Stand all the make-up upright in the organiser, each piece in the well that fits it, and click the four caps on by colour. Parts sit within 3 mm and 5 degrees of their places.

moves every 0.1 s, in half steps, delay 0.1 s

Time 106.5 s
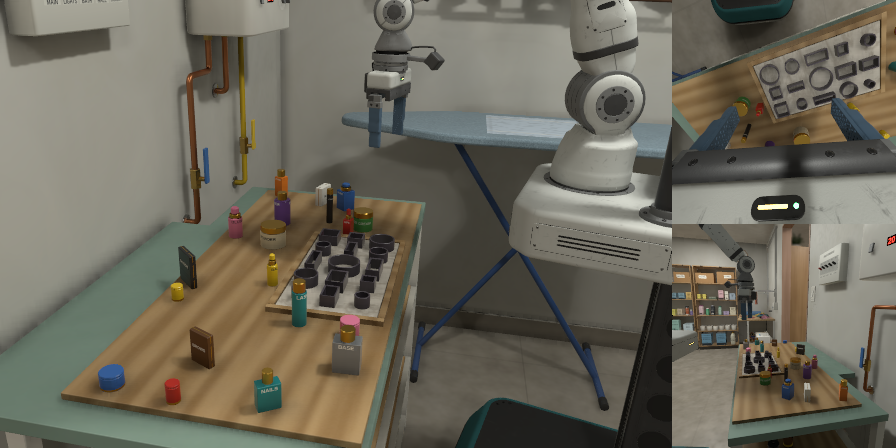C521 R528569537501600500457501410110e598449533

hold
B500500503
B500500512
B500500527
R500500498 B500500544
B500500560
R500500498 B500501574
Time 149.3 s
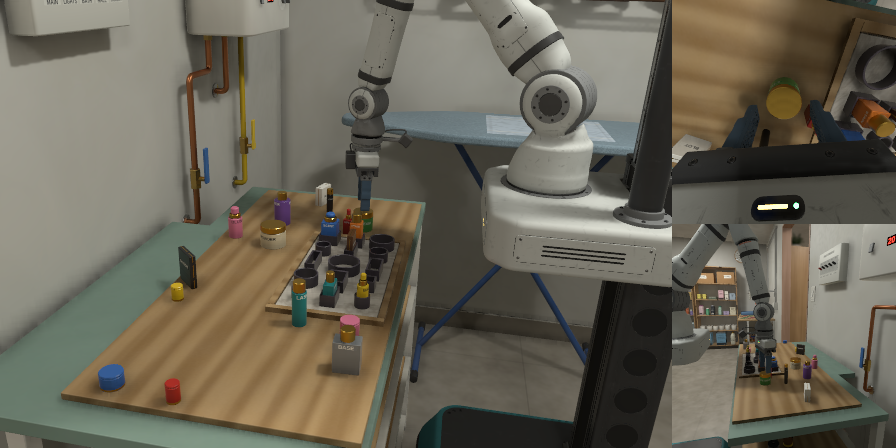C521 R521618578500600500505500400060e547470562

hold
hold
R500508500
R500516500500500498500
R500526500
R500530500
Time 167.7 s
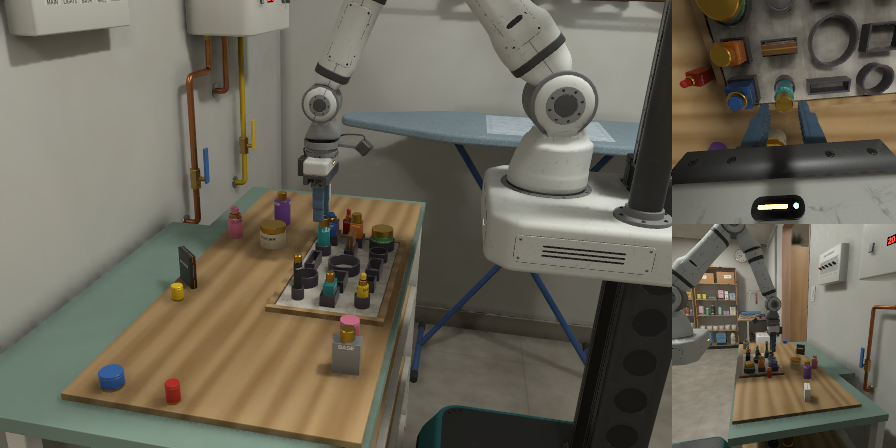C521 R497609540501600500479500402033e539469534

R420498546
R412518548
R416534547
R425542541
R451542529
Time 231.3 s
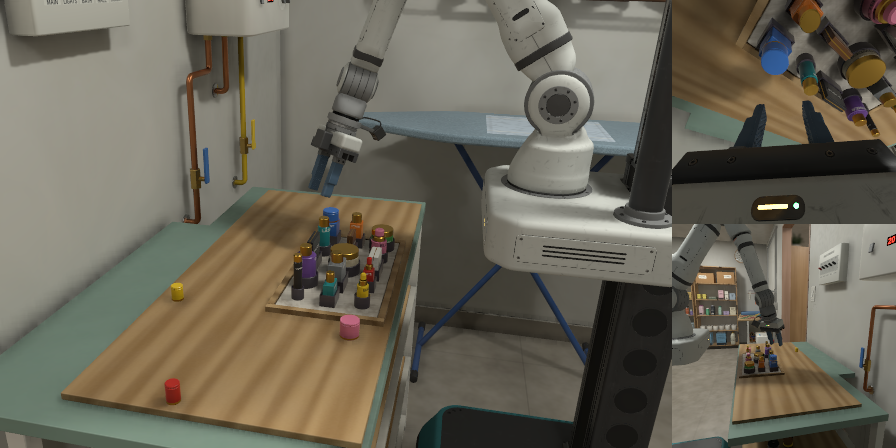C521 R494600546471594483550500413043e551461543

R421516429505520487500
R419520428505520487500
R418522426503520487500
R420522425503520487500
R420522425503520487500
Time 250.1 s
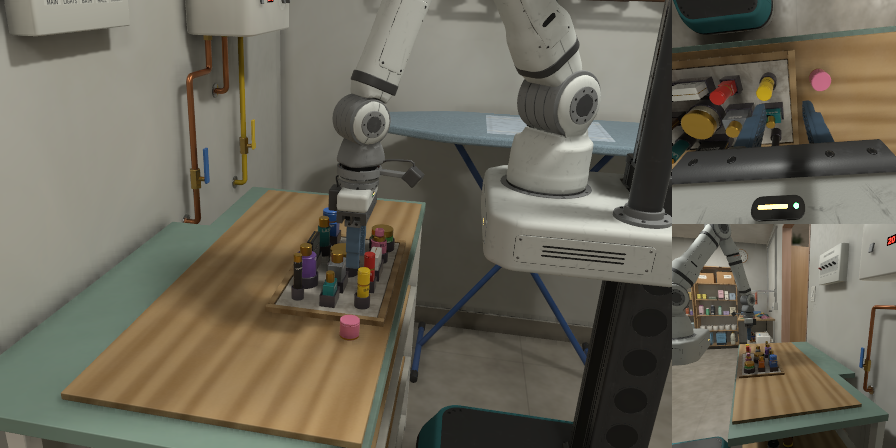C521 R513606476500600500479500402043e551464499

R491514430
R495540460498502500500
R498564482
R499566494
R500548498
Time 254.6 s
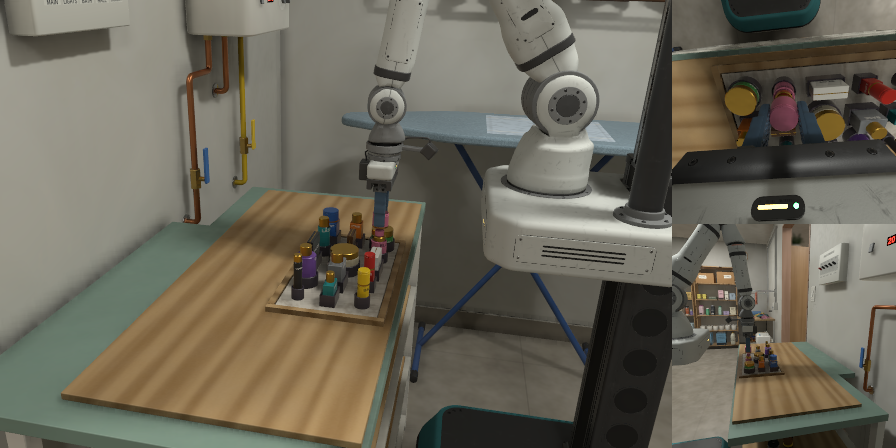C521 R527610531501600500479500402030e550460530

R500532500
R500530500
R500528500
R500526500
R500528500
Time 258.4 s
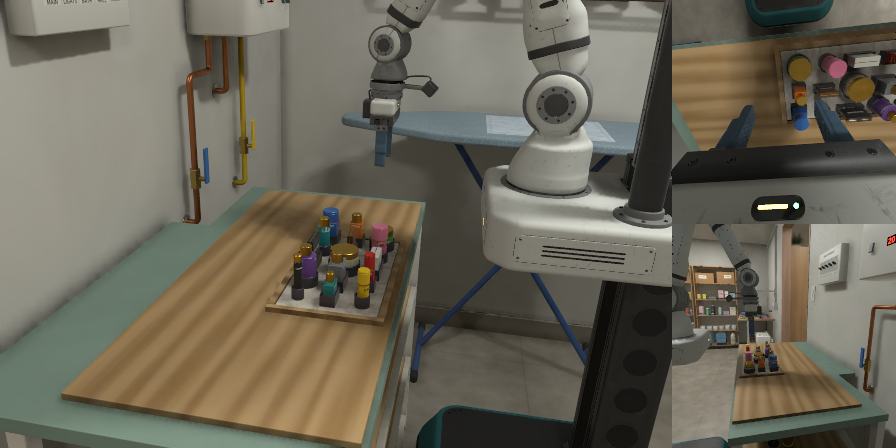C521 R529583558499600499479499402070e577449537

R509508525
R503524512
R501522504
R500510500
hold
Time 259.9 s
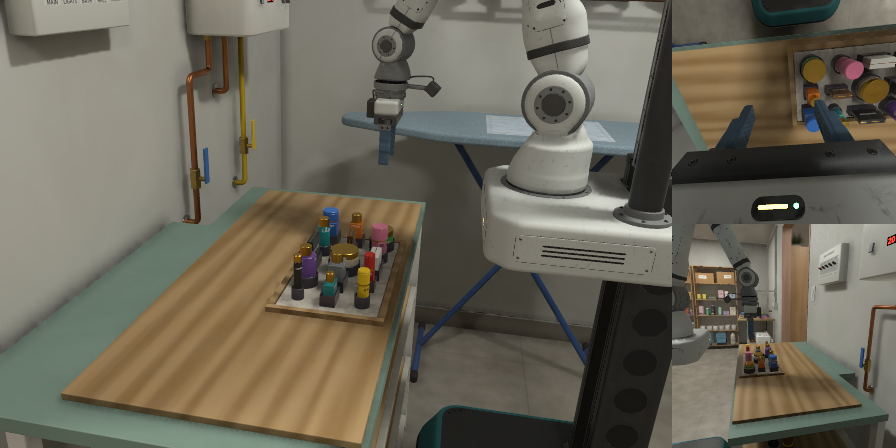C521 R531586562500600500479500402070e577449539

done
